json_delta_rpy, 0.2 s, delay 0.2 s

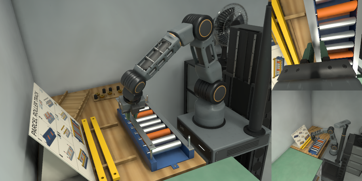R 454 -4 116, 0 -38 -93, -100 0 0, 21. Base. Camera 691 813 616, -28 -86 -42, -94 34 -8

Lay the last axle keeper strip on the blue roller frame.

{"arm": {"position": {"x": 0.1, "y": -0.4, "z": -5.7}, "grip": 0.00}}
